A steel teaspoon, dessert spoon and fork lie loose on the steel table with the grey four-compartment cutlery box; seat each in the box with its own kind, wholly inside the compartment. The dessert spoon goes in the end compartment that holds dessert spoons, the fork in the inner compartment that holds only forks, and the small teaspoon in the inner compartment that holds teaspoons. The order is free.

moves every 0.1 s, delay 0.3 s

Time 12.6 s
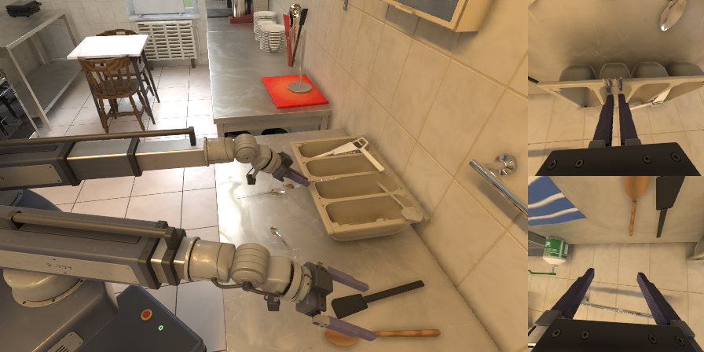C541 R552639311589544488513500599080e471611322 L538652418573565519475500597008e464611401

L542521508497501515500
L538518507497500514500
R499498500 L533511506498500510500
L527505505
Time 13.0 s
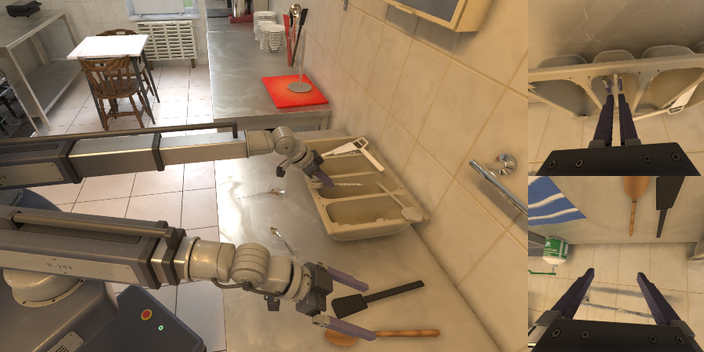C541 R552639311589544488513500599080e471611322 L558659422564576511483500599008e490611410

L516501503500500502500
hold
hold
hold
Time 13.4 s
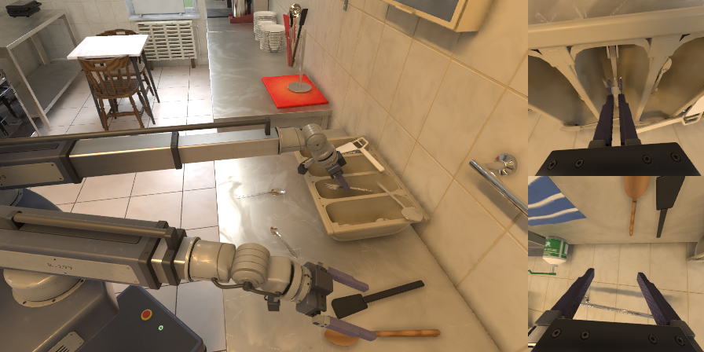C541 R552639311589544488513500599080e471611322 L570663424555583509483500599008e510611414

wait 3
L499498501
hold
hold
R499500501 L499501501
R499507501e501509500 L499507501e500509500
R499516501e501517499 L499516501e501517500
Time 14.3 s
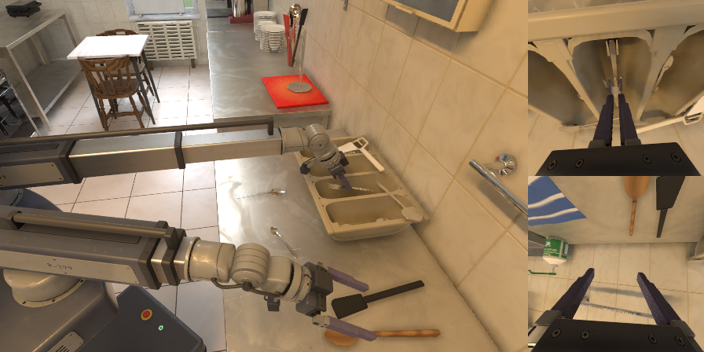C541 R552639311589544488513500599080e471611322 L571663424554583510483500598008e512611414

R500524500e502523499 L499524500e502523500
R500528500e502525499 L499528500e503525500
R499527500e502525499 L499527500e503525500
R498522501e499525500 L499523500e500525500
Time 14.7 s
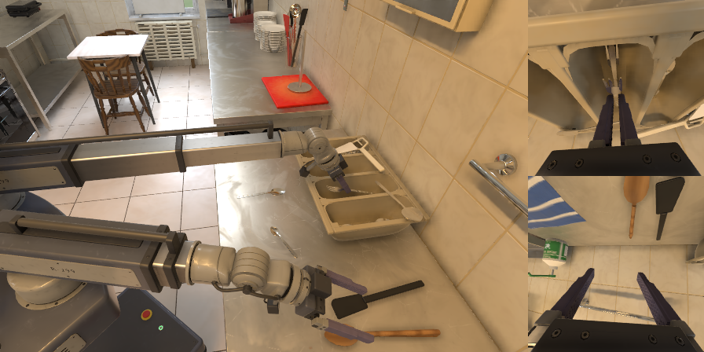C541 R551643312589544489513500599080e471614322 L571668424554583510483500598008e512614414

R499513501e499517500 L499514501e499517500
hold
hold
hold
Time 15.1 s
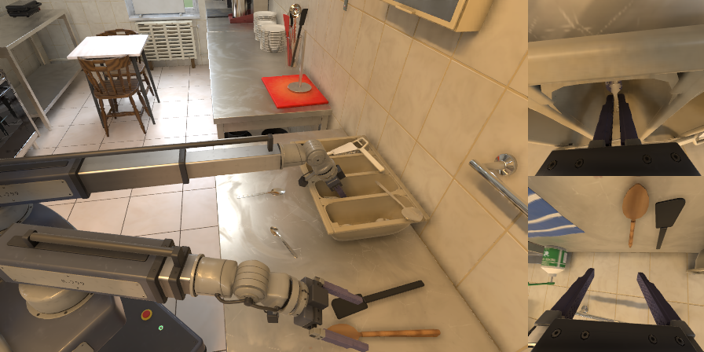C541 R552652311589544489513500599080e471624322 L571677424554584510483500598009e513624414

hold
R499499500 L499499500
R498499501500500500462 L499499500500500500515
R496499505500502500500
R495500511500504500500 L499498500500500499500
R495501518500506501500 L496493500501500495500
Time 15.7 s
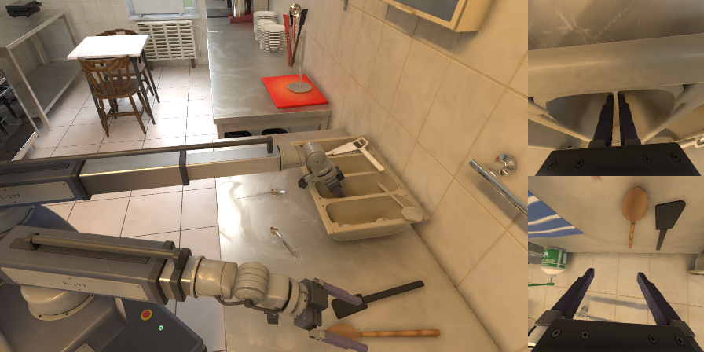C541 R552653311589544488513500599080e471626322 L571678424554583510483500598008e512626414

R495501522500507501500 L492486499502500490500
R494501525500508501500 L487477498503500484500
R493501525500508501500 L484470497503500480500
R491501525500508501500 L482465497503500479500
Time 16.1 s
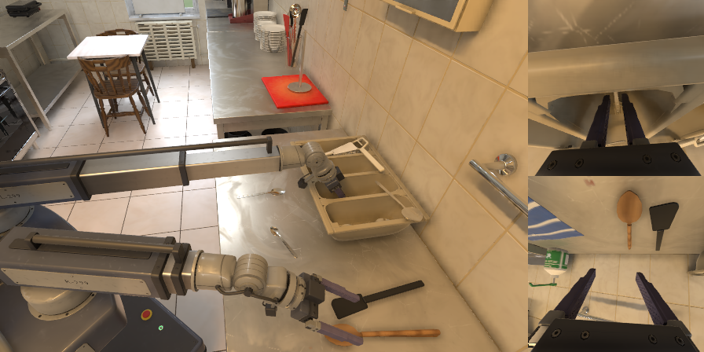C541 R550654315588545485517500598071e470626327 L571678424556582510483500598024e511626414

R490502525501508501500 L479463498504500479500
R488502525501508501500 L469465501504499481500
R486502524501509501500 L458470506503498484540
R483502524500509501500 L447480511502496490540
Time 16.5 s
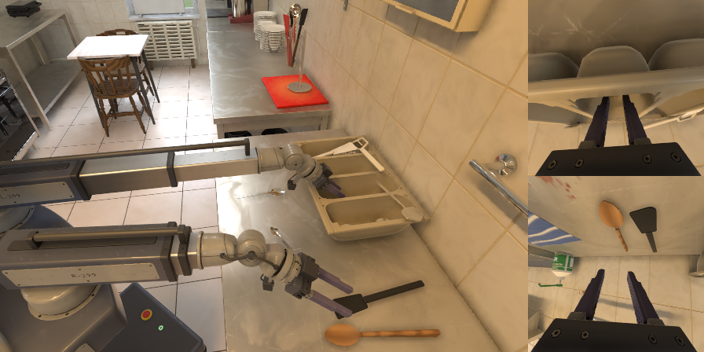C541 R548655325585546475528500596042e470626338 L566668423573567513483500598023e495626411

R482502524500509501500 L441490515501495495540
R484502524501508501500 L439497517500494499540
R487502525501508501500 L439499518500494500540
R488501526501509502500 L439499518500494500540
